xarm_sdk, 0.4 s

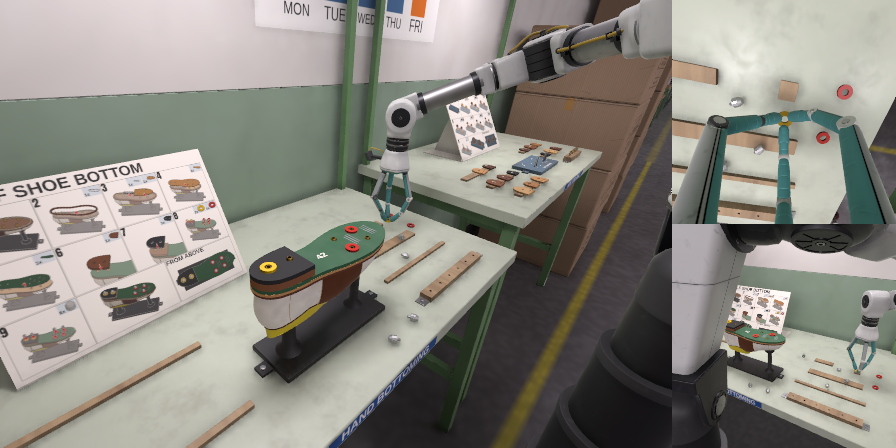R 514 -408 44, 0 0 -100, -57 -82 0, 11, tips 0 -10 198, 11 6 199, -11 6 199. Base. Camera 242 495 482, 39 -80 -45, -89 -46 5
arm.set_servo_cartesian([514.3, -408.1, 43.6, 179.9, 0.0, -34.8])
arm.set_gripper_position(52)
arm.move_thumb(0.0, -10.0, 198.0)
arm.move_index(11.1, 6.2, 198.6)
arm.move_middle(-10.9, 6.1, 198.6)
base.move(0.0, 0.0, 0.0)

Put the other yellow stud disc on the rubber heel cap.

arm.set_servo_cartesian([512.0, -340.4, 115.1, 179.9, 0.0, -34.8])
arm.set_gripper_position(0)
arm.move_thumb(0.0, -7.4, 197.2)
arm.move_index(6.9, 4.5, 196.7)
arm.move_middle(-6.6, 4.1, 196.7)
